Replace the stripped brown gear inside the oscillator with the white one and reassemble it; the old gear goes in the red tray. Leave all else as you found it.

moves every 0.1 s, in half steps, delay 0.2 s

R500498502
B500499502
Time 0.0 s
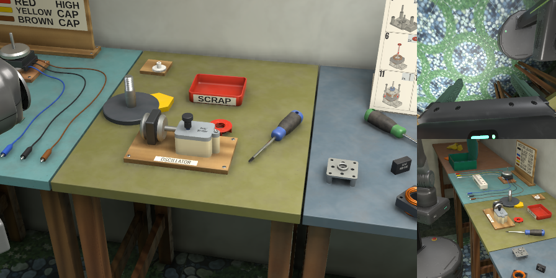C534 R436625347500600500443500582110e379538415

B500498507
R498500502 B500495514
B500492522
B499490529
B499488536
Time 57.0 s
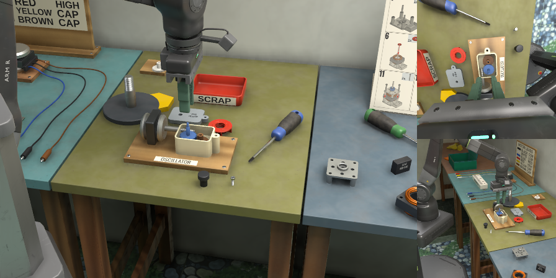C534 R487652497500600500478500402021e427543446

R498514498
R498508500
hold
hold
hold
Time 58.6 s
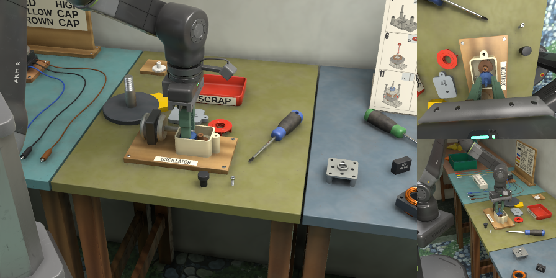C534 R487665496500600500478500402021e432546452

hold
hold
hold
hold
R498500498500500500497
hold
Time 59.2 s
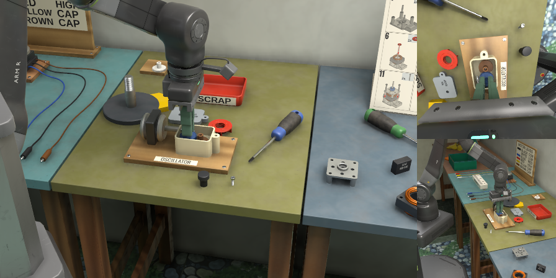C534 R487665496500600500478500402007e432546452

hold
R498488500
R498478500
R498468498
R498462496
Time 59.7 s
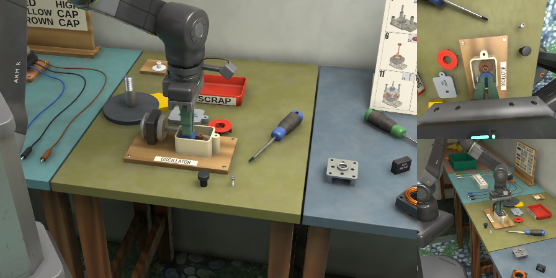C534 R487663496500600500478500402006e431545451

R494458483
R490464463
R480492434
R476524414
R476546418
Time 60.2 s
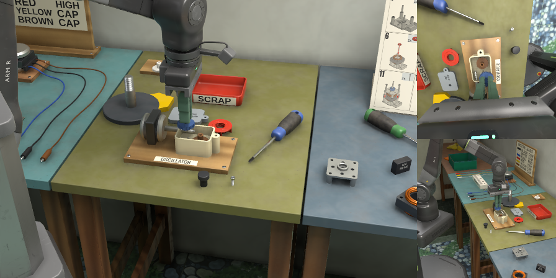C534 R485654491500600500478500402006e425541442

R483554436
R487554459
R492546479
R497534492
R498524498
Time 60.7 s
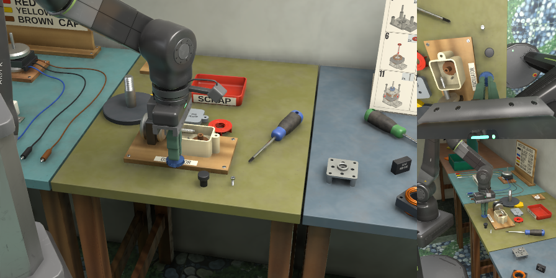C534 R481666474500600500478500402006e426541440

R498514498
R498508500
hold
hold
R498500500500500500515
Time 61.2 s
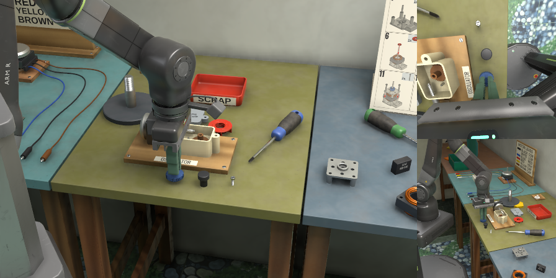C534 R480672473500600500478500402006e429542443

hold
hold
hold
hold
hold
R498496498
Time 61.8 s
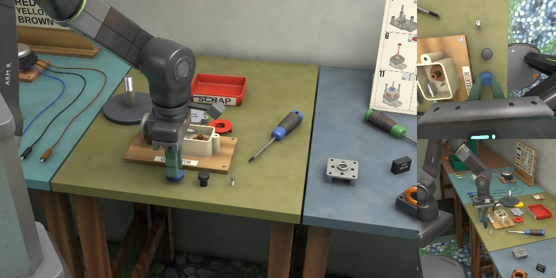C534 R480673473500600500478500402021e429543443

R498488498
R500476498
R500466500
R500460502
R506456513
R515458528
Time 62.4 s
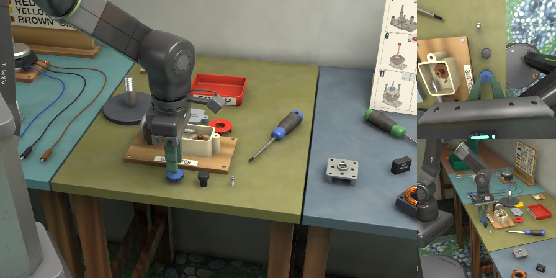C534 R480667473500600500478500402021e426541439

R528468551
R538478568
R540492572
R536504564
R526518547
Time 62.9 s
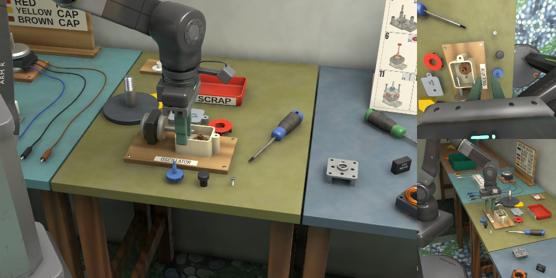C534 R488658486500600500478500402021e429543445

R515526528
R508530513
R500528504
R498522498
R498516498
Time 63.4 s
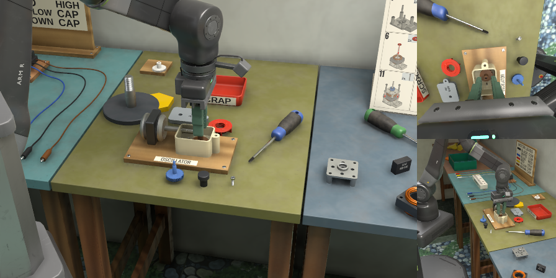C534 R493664495500600500478500402021e435547453

R498508498
hold
hold
R500498500500500500488
hold
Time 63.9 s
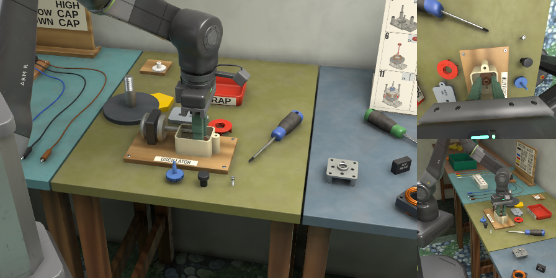C534 R493668495500600500478500402021e436548454

hold
hold
hold
hold
hold
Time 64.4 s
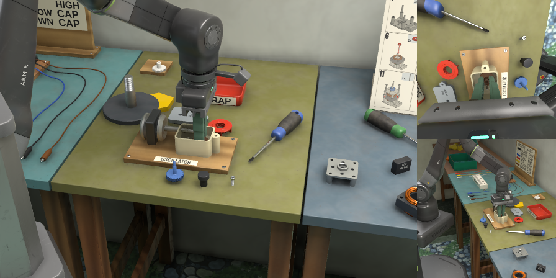C534 R493668495500600500478500402011e436548454

R498500498502500500497
hold
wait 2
R498490500
R498478500
R498466498
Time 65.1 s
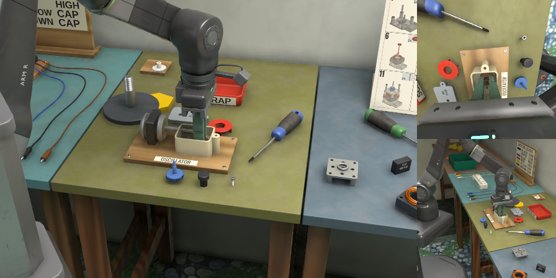C534 R493667495500600500478500402011e436548453

R500462502
R502458518
R504458538
R510466565
R514476587
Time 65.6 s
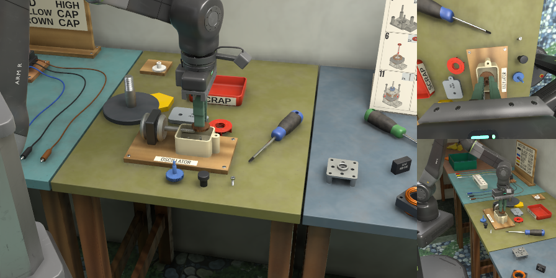C534 R494657499500600501478501402011e433546451

R515486599
R516494603
R516500603
R516506603
R516512601
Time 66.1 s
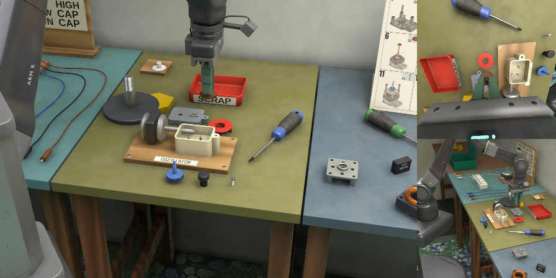C534 R499653525500600500478500402011e439555467

R515518599
R514522591
R511526579
R509528559
R507528541
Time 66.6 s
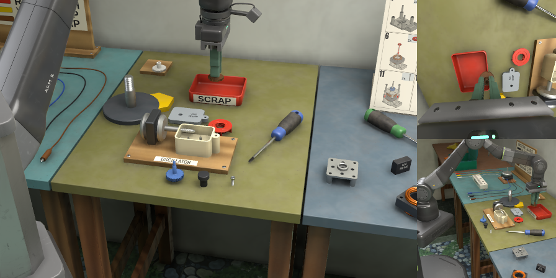C534 R503659551500600500478500402011e445571485

R505524524
R501520510
hold
hold
hold
